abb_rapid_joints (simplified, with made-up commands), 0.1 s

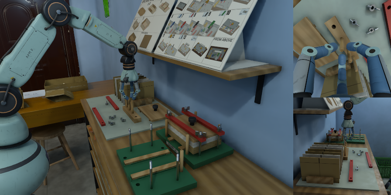R joints 10 25 91 1 56 -109, 507 -89 137, -1 0 -100, -16 99 0, 23, tips 0 -19 146, 17 10 146, -17 10 146. Torso joints 268. Base. Camera -143 -899 513, 64 68 -35, 72 -70 -4
MoveAbsJ [9.8,25.5,90.9,1.4,56.1,-109.4], v10, fine, tool0;
g_MoveTo 22.8;
Set_thumb [0.0,-19.5,146.1];
Set_index [17.0,9.6,146.4];
Set_middle [-16.7,9.5,146.3];
Set_torso [267.7];
Set_base [0.0,0.0,0.0];

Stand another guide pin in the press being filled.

MoveAbsJ [8.8,28.2,90.0,1.3,54.1,-108.5], v150, fine, tool0;
g_MoveTo 23.0;
Set_thumb [0.0,-19.1,146.2];
Set_index [17.3,9.6,146.5];
Set_middle [-16.4,8.9,146.2];
Set_base [-0.1,0.0,0.0];
